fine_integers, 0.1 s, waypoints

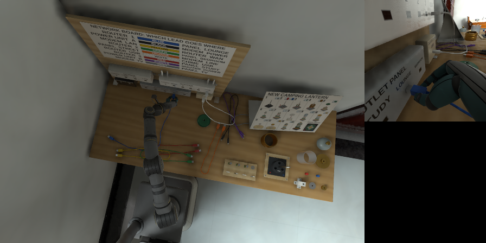R 709 93 78, 76 0 -64, 0 -100 0, 4, tips 13 28 103, 13 50 104, 6 38 52. Base. Camera 321 -19 1356, 19 2 -98, 18 -98 1
70922,9287,7774,28473,58,13246,397,1298,2770,10338,1319,5048,10437,569,3806,5218,0,0,0

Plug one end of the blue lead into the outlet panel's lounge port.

71245,9317,7757,28474,70,13253,0,1470,4417,9699,1600,3490,9810,569,3808,5210,0,14,-1
